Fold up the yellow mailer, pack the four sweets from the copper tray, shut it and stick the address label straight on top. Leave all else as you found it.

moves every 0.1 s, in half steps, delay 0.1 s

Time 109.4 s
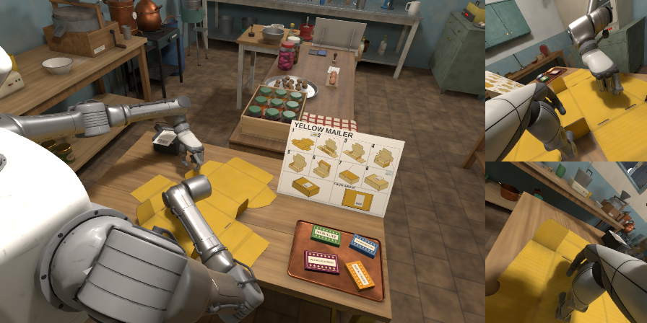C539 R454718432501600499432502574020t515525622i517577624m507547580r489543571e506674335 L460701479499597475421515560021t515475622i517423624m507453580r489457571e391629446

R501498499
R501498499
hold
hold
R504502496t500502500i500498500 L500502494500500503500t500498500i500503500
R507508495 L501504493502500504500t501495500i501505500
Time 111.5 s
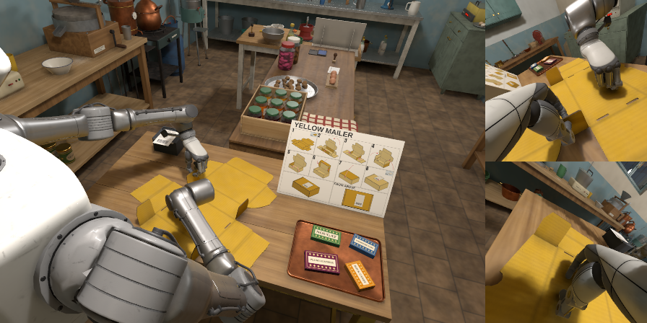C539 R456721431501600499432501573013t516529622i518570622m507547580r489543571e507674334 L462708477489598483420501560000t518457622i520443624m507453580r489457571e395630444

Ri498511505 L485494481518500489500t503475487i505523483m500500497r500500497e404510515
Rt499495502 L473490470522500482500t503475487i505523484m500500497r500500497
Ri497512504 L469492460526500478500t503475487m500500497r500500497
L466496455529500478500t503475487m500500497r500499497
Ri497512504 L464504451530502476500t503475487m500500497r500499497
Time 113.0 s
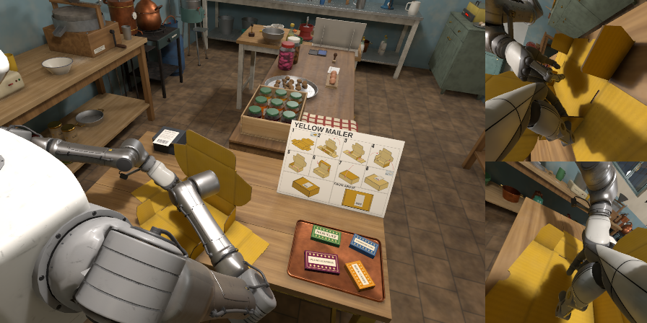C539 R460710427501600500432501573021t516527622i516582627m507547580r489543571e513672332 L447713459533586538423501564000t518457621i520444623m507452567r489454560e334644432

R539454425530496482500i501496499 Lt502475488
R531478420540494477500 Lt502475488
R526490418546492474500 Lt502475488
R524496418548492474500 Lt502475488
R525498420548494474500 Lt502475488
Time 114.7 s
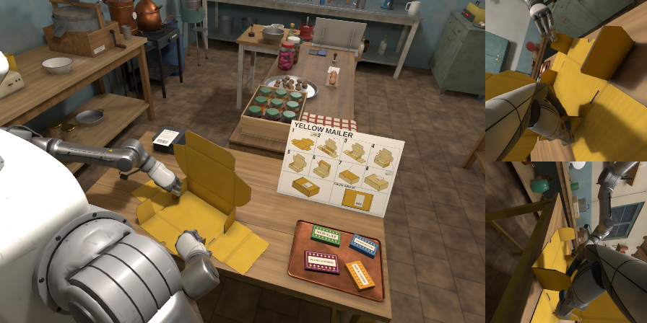C539 R478706392533570564421483559015t516529622i518573624m507547580r489543571e510675265 L448714459532586538423500564000t518457622i520444623m507452567r489454560e335644432

R499498499497500497500t501504500i500495500 Lt502475488
R497500500497500494500t501504500i501495500 Lt502475488
R496500502497500494500t501504500i501495500 Lt502475488
R496498502496500496500t501504500i501495500 Lt502475487
R496498502496502496500t501504500i500495500 Lt502475487
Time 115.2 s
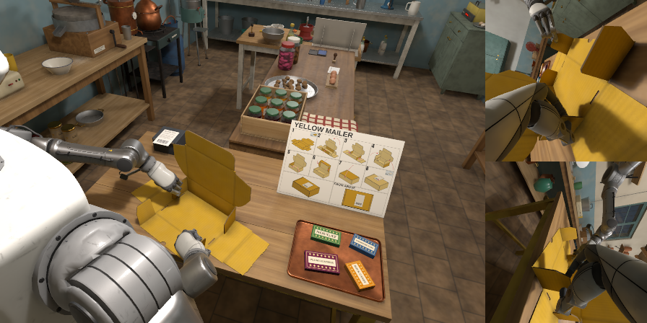C539 R477707393535570562421487559008t517533622i519568624m507547580r489543571e510676267 L448714459532586538423500564000t518457622i520444623m507452567r489454560e335644432

R496498502497502494500t501504500i500495500 Lt502475487
R496498499497500494500t500504501i500495500 Lt502475488
R497500500496500496500t501504501i501494500 Lt502475488
R497500500496500496500t501505500i501494499 Lt502475488
R497500500497500494500t501506499i500495499 Lt502475487
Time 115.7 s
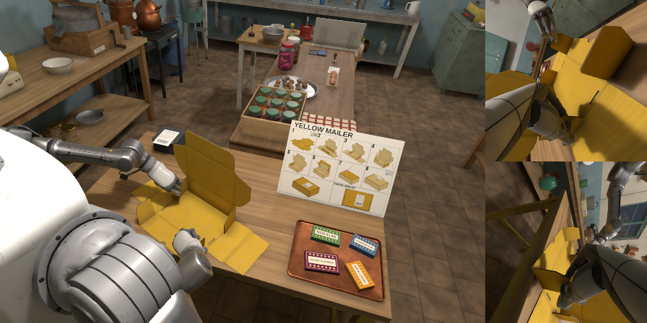C539 R476706393539571559421492561000t518540623i519560624m507547580r489543571e510677270 L448714459532586538423500564000t518457622i520444623m507452567r489454560e335644432

R496498502497500494500t501505498i501495498 Lt502475487
R496498502494502495500t502514493i503486491m500500497r500500497 Lt502475487
R496498502494502495500t503523488i505478484 Lt502475487
R502496507487500505500t503525487i505477483m500500496r500500497 Lt502475488
R513492518473500521500t503525487m500500497r500500497e556486566 Lt502475488
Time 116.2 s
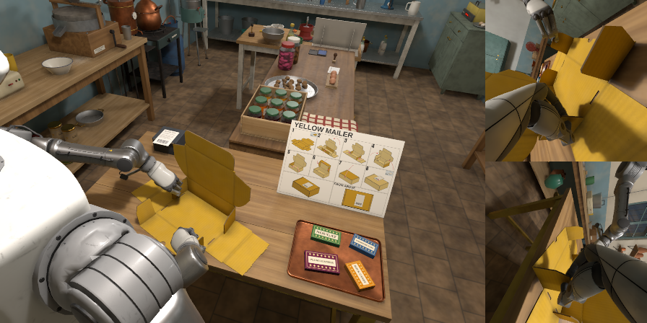C539 R476706393543571556421499561000t518543622i520556623m507547578r489543569e510678273 L448714459532587538423501564000t518457622i520444623m507452567r489454560e335644432

R524488527462500530500t503525487m500500497r500500497e580472590 Lt502475487
R524490530456498533500t503525487m500500497r500500497e586460598 Lt502475487
R525492532455498534500t503525487m500500497r500501497 Lt502475487
R524494530455500534500t503525487m500500497r500501497 Lt502475487
R524498530456500536500t503525487m500500497r500501497 Lt502475487
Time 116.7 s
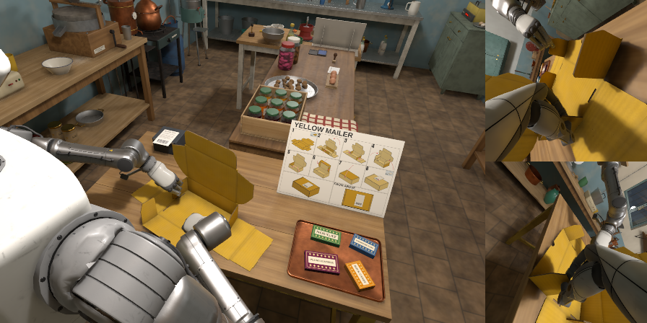C539 R480706399522594528421500561000t519543622i520556623m507547573r489544564e528670295 L448714459532587538423500564000t518457622i520443623m507452567r489454560e335644432

R527504533455500537500t503525487m500500497r500501498 Lt502475487
R522506526466502528500t503525488m500501498 Lt502475487
R512506514484502515500t503525488m500501498r500501499 Lt502475487
Rt503525488m500501499r500502499 Lt502475487
Rt503525488 Lt502475487
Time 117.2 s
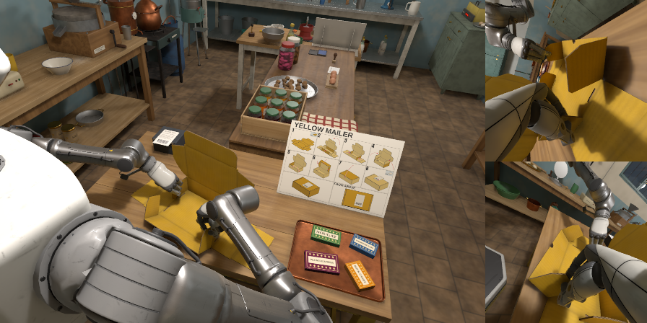C539 R484706405498600496421500561000t518543621i520556623m507548568r489545561e539659312 L448714459532586538423500564000t518457622i520443623m507452567r489454560e335644432

Rt503525488 Lt502475487
R510508504492496506500t503525488 Lt502475487
R529508516478488515500t503525488 Lt502475487
R536510525478488518500t503525488 L500504497t502475487
R531512531489494512500t503525488 Lt502475487
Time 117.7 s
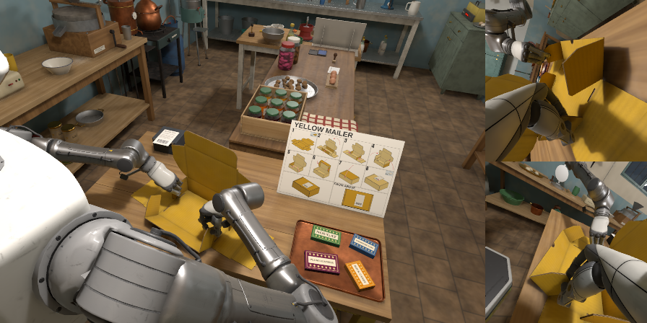C539 R487706406493599488418501557000t518543621i520556623m507548568r489547560e541656317 L448714459532586539423500564000t518457622i520443623m507452567r489454560e335644432

R527516530t503525488 Lt502475487
R524520527t503525487 Lt502475487
R519524526t503525487 Lt502475487
R517526523t503525487 Lt502475487
R518530519t503525487 Lt502475487
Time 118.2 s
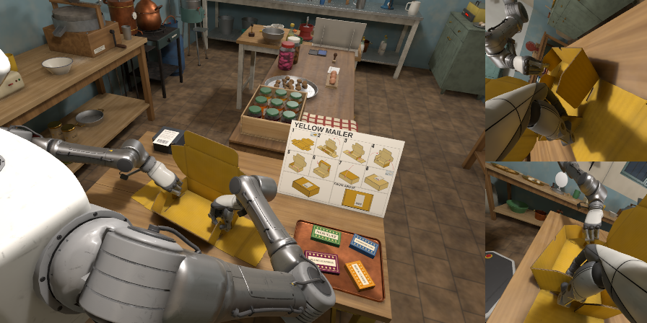C539 R492709413488598483416500555000t518543622i520556623m507548568r489547560e540654326 L448714459532586538423500564000t518457622i520443623m507452567r489454560e335644432

R516532518t503525487 Lt502475487
R505528507501504499500t503525487 Lt502475487
R490516491501506499500t503525487 Lt502475487
R481510477500508500500t503526487 L498504496508500494500t502475487
R478508471500510500500t503526487 L497504494525500482500t502475487
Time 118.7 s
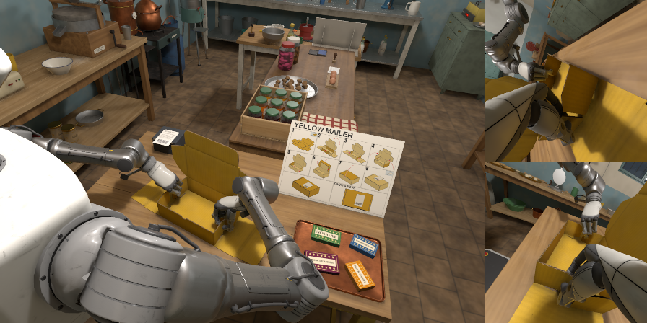C539 R494715417488598483418500557000t518543622i520556623m507548568r489547560e538655328 L448714459532586538423500564000t518457622i520444623m507452567r489454560e334644432

R479508475501510499500t503526487 L495506493536500473500t501475487
Rt503525487i505478485 L494506495540500469500t501475487
R497510492t503526487 L494506497541500470500t501475487
R500510494500500500500t503526487 L497508497539500473500t501475487
Rt503526487 L497508497527498479500t501475487
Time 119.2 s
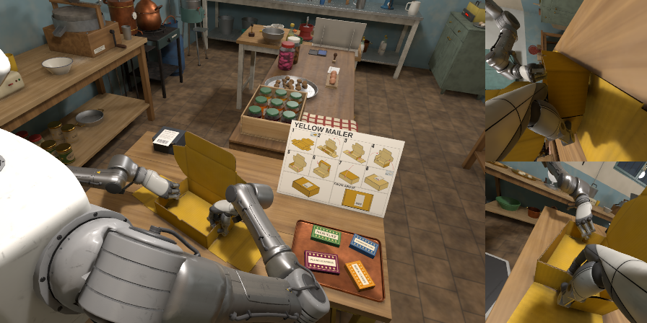C539 R491715413487598484421500561000t518543622i520556623m507548567r489547560e538657324 L448714459550562561424499564000t518457622i520443623m507452567r489454560e327656416

Rt503526487 L496508499514498491500t501475487
Rt503526487 L494512497t503475487i505523483
Rt503526487 Lt503475487
Rt503526487i505478485 Lt503475487
Rt503526487 Lt503475487
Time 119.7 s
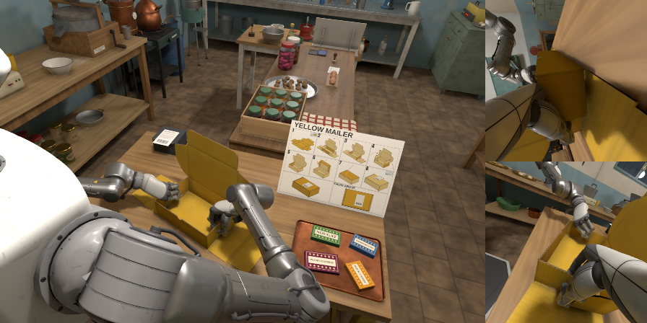C539 R491715413487598483421500561000t518543622i520556623m507548567r489547560e537657324 L448713459554553566423499564000t518457622i520443623m507452567r489454560e326660411

R498506496t501514494i502488493 Lt503475487
Rt500499500i500499500 Lt503475487
R498502496i499500500 Lt503475487
R498494496t500499500i498501500 Lt503475487
R498474496t500499500i499501500 Lt503475487
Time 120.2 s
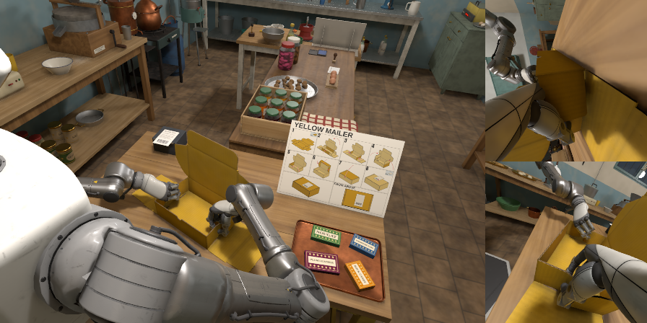C539 R491715413487598483421500561000t518541622i521557623m507548568r489547560e537657324 L448713459554553566423499564000t519457622i520443623m507452567r489454560e326660411

R499442499i499501500 Lt503475487
R520424494506500500500t500496500i499505500 Lt503475487
R554426479514500499500t499491500i499510500m500501504r500498505 Lt503475487
R582450461520500499500t499491500i499511500m500499504 Lt503475487
R598484444523500499500i499507500m500498508r500499506 Lt503475487
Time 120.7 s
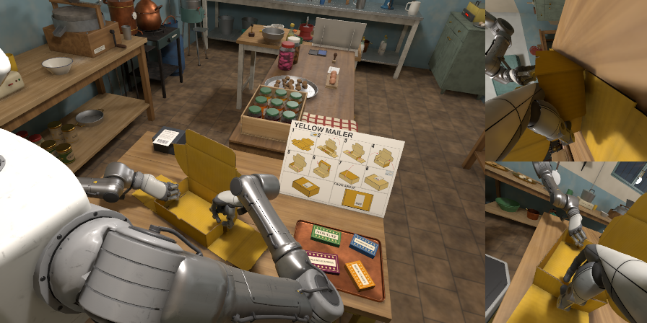C539 R496700411488599489421497561003t517536622i519563623m507549569r489546562e544652319 L448713459554553566423499564000t519457622i520443623m507452567r489454560e326660411

R599518437523498499500t500498500m500499508r500499506 Lt503475487
R591544437520498499500 Lt503475487
R576568447514500499500i500501500m500500504r500499503 Lt503475487
R558592458 Lt503475487
R534580472501500499500r500499501 Lt503475487
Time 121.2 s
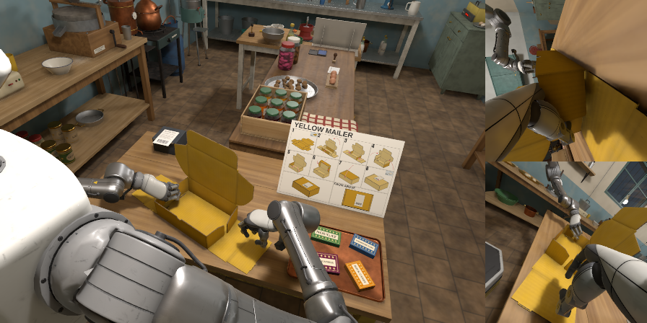C539 R521707397488599508420486559012t516531622i518571623m507547579r489544570e549649294 L448713459554552566423499564000t519457622i520443623m507452567r489454560e326660410

R514538488 Lt503475487
Lt503475487
Lt503475487
Lt503475487
Lt503475487
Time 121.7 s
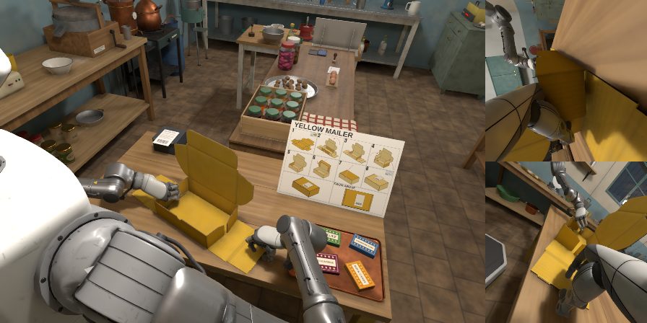C539 R526717393488599509420486559012t516531622i518571623m507547580r489543571e547651292 L448713459554552566423499564000t519457622i520443623m507452567r489454560e326661410

Lt503475487
R496498502 Lt503475487
Lt503475487
Lt503475487
Lt503475487
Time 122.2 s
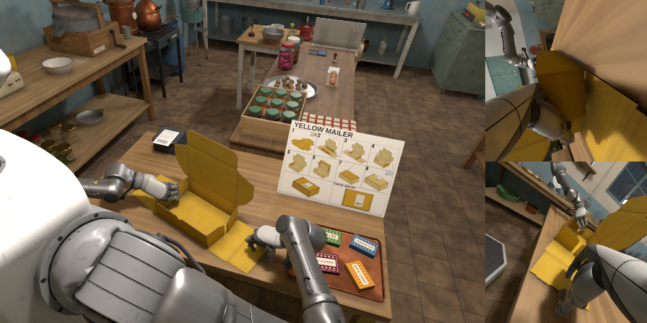C539 R525717393489599508420486559012t516531622i518571623m507547580r489543571e547651292 L448713459554552566423499564000t519457622i520443623m507452567r489454560e326661410

Lt503475487
R497502500 Lt503475487
R497514503 Lt503475487
R497526506 Lt503475487
R489520509 Lt503475487
R483506512501500501500 Lt503475487
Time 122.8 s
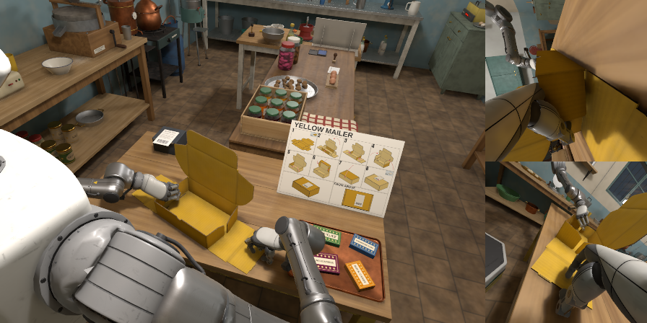C539 R525721394488599508420486559012t516531622i518571623m507547580r489543571e546653294 L448713459554552566423499564000t519457622i520443623m507452567r489454560e326661410

R488494508513500507500 Lt503475487
R493488502525502515500 Lt503475486
R496480499533504517500 Lt503475486
R496474499538506518500t501505499 Lt503475486
R493470499536508517500t501507499 Lt503475487
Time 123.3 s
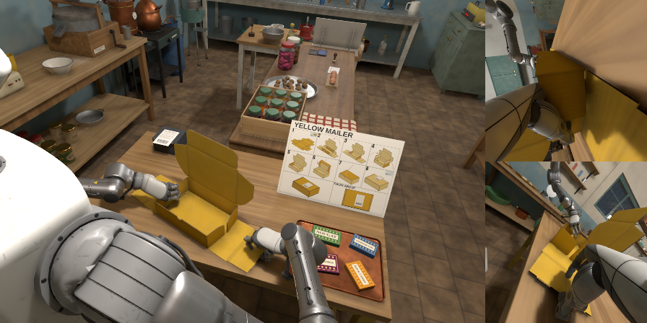C539 R523718396479594527424467556017t516526623i518571623m507547580r489543571e543656289 L448713459554552566423499564000t518457622i520443623m507452567r489454560e326661410

R490468502535508516500 Lt503475487
R486462506532508516500t502509498 Lt503475487
R479456511528508517500t502510498 Lt503475487
R472452515520504516500 Lt503475487
R470454521513500515500t502509499 Lt503475487
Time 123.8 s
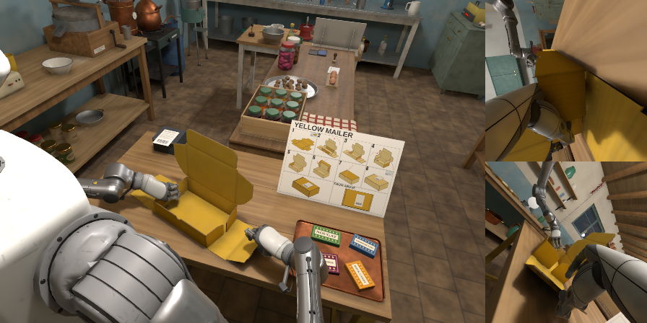C539 R521707398470578554435442548013t516530622i518571623m507547580r489543571e535662279 L448713459554552567423498563000t518457622i520443623m507452567r489454560e326661410

R464462524508500512500 Lt503475487
R463472526506500508500 Lt503475487
R466482523t500501500 Lt503475487
R470492521503500503500t500500501 Lt503475487
R473504521500500500500t500499500 Lt503475487i505523484
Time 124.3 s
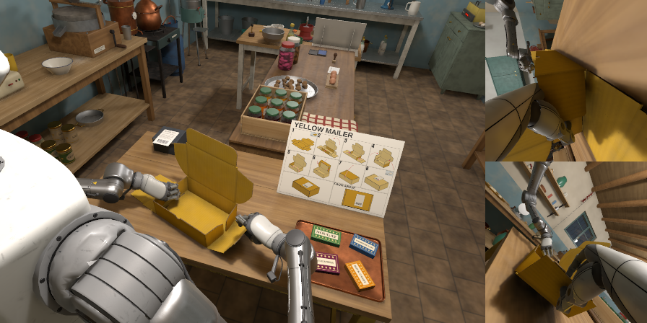C539 R512699404464573558439434544008t517535621i518571623m507547580r489543571e532665282 L448713459554551567423499563000t518457622i520443623m507452567r489454560e325661410

R475514518497500497500t500499500 Lt503475487
R481514512498500496500t500501500 Lt503475487
Lt503475487
Rt500500501 Lt503475487
Lt503475487
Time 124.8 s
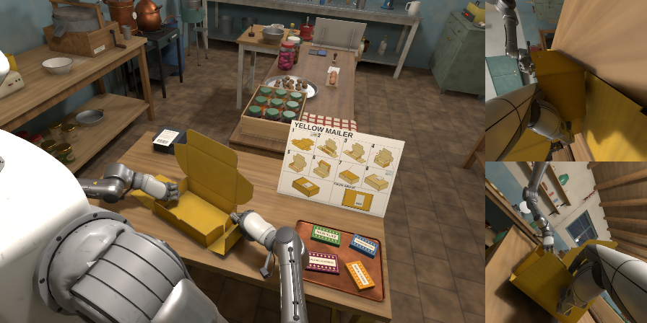C539 R508701407465574558438436545010t517532622i518571623m507547580r489543571e531667284 L448713459554552567423499563000t518457622i520444623m507452567r489454560e326661410

R497502500497500497500i500499500 Lt503475487
R499510499485500481500i500496500 Lt503475487
R500518500473500464500t500499500 Lt503475487
R503514497469500457500i500496500 Lt503475487
R506508497469500457500i501495500 Lt503475487
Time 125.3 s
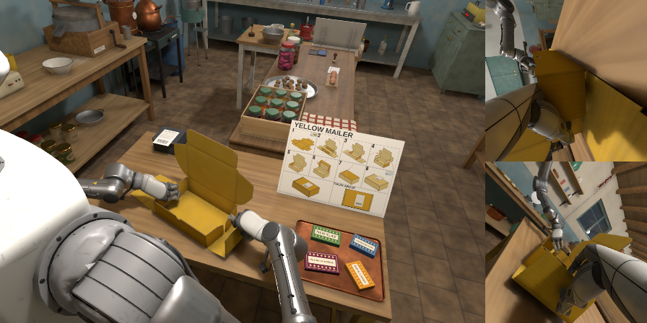C539 R509705407479586547428454552009t517532623i518568623m507546579r489543571e537662286 L448713459554552567423499563000t518457622i520444623m507452567r489454560e326661410

R506506497476500464500 Lt503475486
R506504497482500472500i500495500 Lt503475486
R507502495t500501500i500495500 Lt503475486
R506500497496500496500i500495500 Lt503475487
R503500497499500499500i500495500 Lt503475487
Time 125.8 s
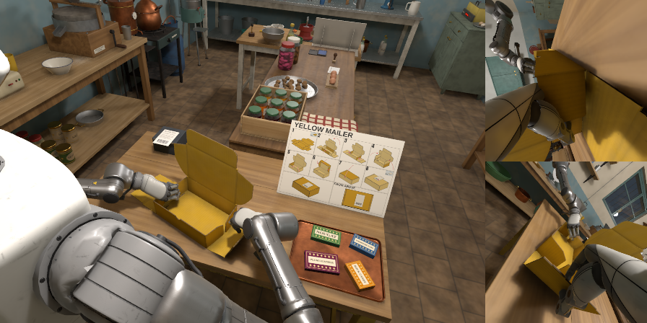C539 R512706405501595531420482558007t516530623i519561624m507547580r489543571e543657291 L448713459554552567423499563000t518457622i520444623m507452567r489454560e326661410

Ri501495500 Lt503475486
R500496500t501506498i501496497m500500499r500500499 Lt503475486
R499494501t501514496i502490493m500500497r500500497 Lt503475486
R494486503499500499500t502521492i503485489m500500496r500500497 Lt503475486
R490480505497500497500t501519493i503486491m500500496r500500497 Lt503475486
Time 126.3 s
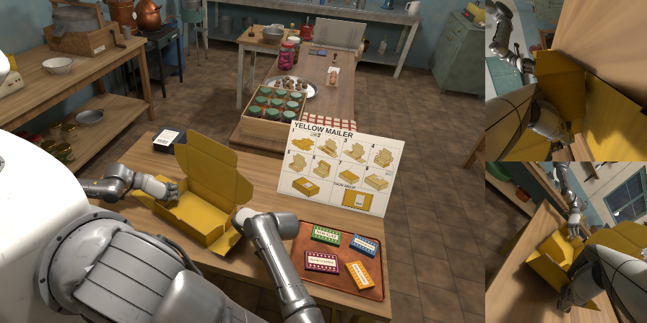C539 R512705405502595531420483558000t518537621i520553620m507547578r489543569e543656291 L448713459554552567423499563000t518457622i520444623m507452567r489454560e326661410

R486476509495500493500t501519493i503484491m500500497r500500497 Lt503475486
R483474512494500489500t501519493i503484490m500500497r500500497 Lt503475486
R474468519489500485500t501519492m500500497r500500497 Lt503475486
R466468525487500482500t501520492m500500497r500501497 Lt503475486
R457468531485500481500t502520491m500500497r500501497 Lt503475486
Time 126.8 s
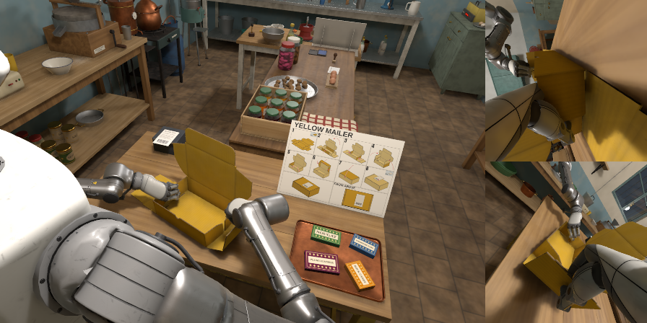C539 R507698408511596524419495559000t518537621i521551621m507548574r489543564e544656298 L448713459554551567423499564000t518457622i520444623m507452567r489454560e325660410

R453470533486500479500t502520492m500500497 Lt503475486
R449476535486500479500t502520492m500500497r500501498 Lt503475486
R448482536485500481500t502520492m500500497 Lt503475486
R449488537487500482500t502520492m500500497r500501499 Lt503475486
R452492534488500483500t502520492m500500497r500502499 Lt503475486
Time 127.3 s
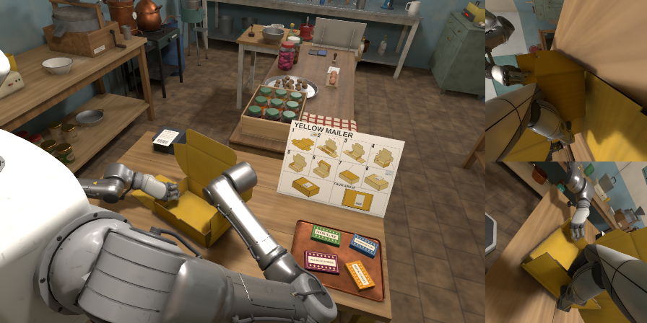C539 R496692417530595510421518558000t518537621i521551621m507549572r489545561e540656320 L448713459554552567423499563000t518457622i520444623m507452567r489454560e326661410

R467494521493500490500t502520492 Lt503475486
Rt502520491 Lt503475486
Rt502522491i503487490 Lt503475486
R497500500501498501500t502522490 Lt503475486
Rt502521491i503487491m500499499 Lt503475486
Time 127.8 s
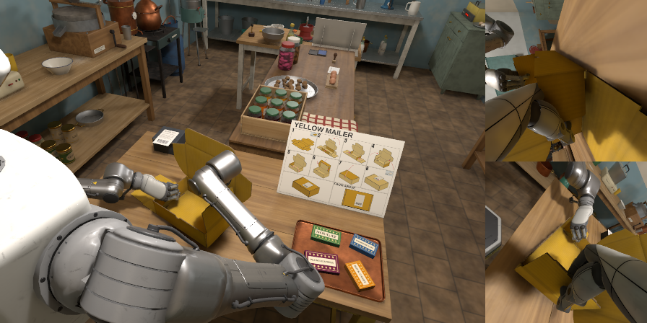C539 R491692420536593505423527557000t517536622i521550621m507550570r489547560e536655332 L448713459554552567423499564000t518457622i520443623m507452567r489454560e325661410

R504498496504500504500t501510497i501494496 Lt503475486
R519496485507500510500t500501500i501500500m500500501 Lt503475486
R543480466515498522500t500499500e531502422 Lt503475486
R566454449524498536500t500499500i499501500e546494379 Lt503475486
R582458437530500541500t500499500 Lt503475486
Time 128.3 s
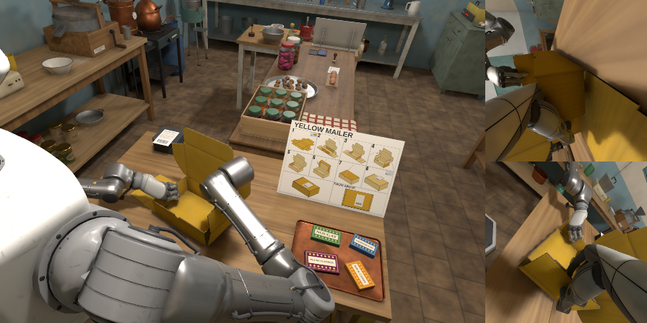C539 R497688416525596513420513558000t517534622i522551622m507551571r489547560e540655323 L448713459554552566423499564000t518457622i520443623m507452567r489454560e325661410

R591486428530500541500i499501500m500500499 Lt503474486
R592514421527500536500t499495499i499505500m500499500r500499501 Lt503475486
R592536418521502527500t499491499i498513501m500498504r500498505e509468367 L497510500507500495500t503475486
R589546419515502522500t498489500i497518502m500496506r500497507e500472391 Lt503475486
R587550420514500521500t498489501i497517502m500498505r500498507e491482413 Lt503475486
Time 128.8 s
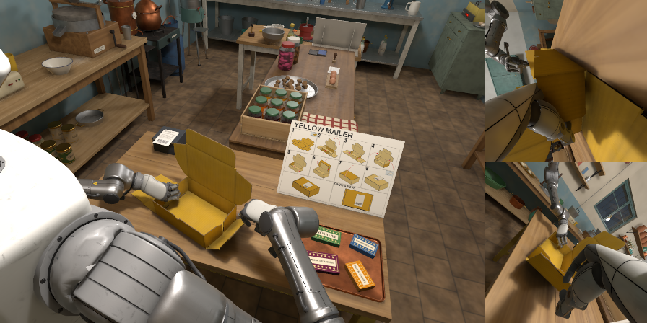C539 R520690396494593537422473557011t516527621i520561622m507549573r489545563e548649282 L448713458554551567423498563000t518457622i520444623m507452567r489454560e326661409

R564536442511500515500t498489505i498514501m500500502r500499506e488494445 Lt503475486
R527514476t497489507i498512500m500500504e494498480 Lt503475486
Rt498493506i499509501e500500500 Lt503475486
R496498502t499494503r500500501 Lt503475486
R496498502500500500500t500501499 Lt503475486
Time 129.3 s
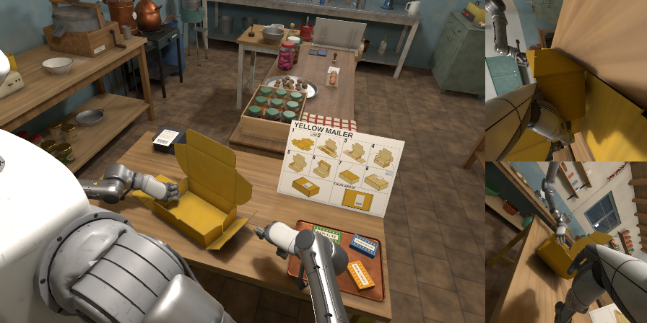C539 R531695387486589543425462555037t513512629i516583624m507547580r489543571e546646269 L448713459554551567423498563000t518457622i520444623m507452567r489454560e326661409

Rt500500499 Lt503475486
Rt500498501i500505505m499500507r500499502 Lt503475486
Rt498490505i503515510m498509529r500497517 Lt503475486
Rt497483505i504520510m499537549r498518548 Lt503475486
Rt497484503i505521504m500561543r497555556 Lt503475486
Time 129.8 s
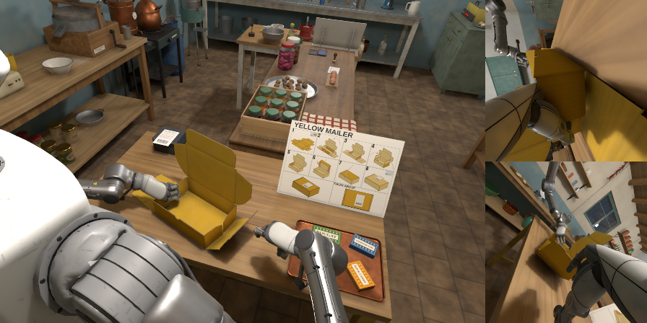C539 R530695387486589543426462555052t511505632i518596633m506551602r490540584e546646269 L448713459554551567423498563000t518457622i520444623m507452567r489454560e326661409

Rt498489500i506512500m501553522r498569536 Lt503475486
Rm502526503r501550509 Lt503475486
Rm501510500 Lt503475486
Rr502506499 Lt503474486
R493510502503500503500t501504500i500498500m500496500r501498500 Lt503474486
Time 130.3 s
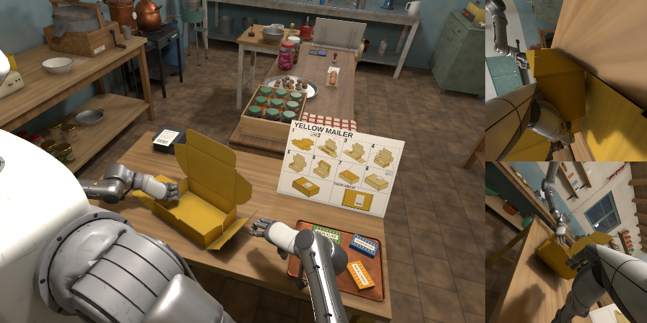C539 R530695387486589543425462555104t509490633i525612635m507611635r488612631e546646269 L448713459554551567423498563000t518457622i520444623m507452567r489454560e326661409

R478546507508502512500t501507501i500494501m500490500r500493500 Lt503475486
R460570514515502522500t502510500i500492500m500489499r500490500 Lt503475486
R447556528521502527500t502510500i500491500m500490500r500490500 Lt503475486
R442530539521500527500t502510500i500491500m500490500r500490500 Lt503474486
R440506545519500526500t502510500i500490500m500490500r500490500 Lt503474486
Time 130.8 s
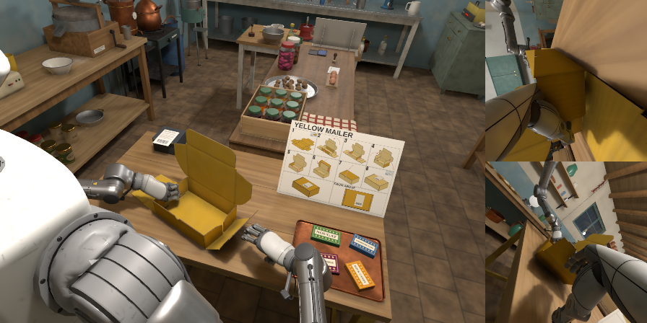C539 R521707392471579554435443549080t511503634i524601636m507598635r489600631e536659272 L448713459554551567423498563000t518457622i520444623m507452567r489454560e326661409

R440490548517500523500t502510500i500490500m500490500r500489500e462542538 Lt503475486
R446480553511496518500t502511500i500490500m500490500r500489500e478526548 Lt503475486
R452476561503492514500t502511500i500490500m500489500r500489500e494516563 Lt503474486
R452480564493486513500t502510500i500490500m500489500r500490500e509504576 Lt503474486
R454488561486484512500t501509500i500490500m500489500r500490500e516496583 Lt503474486
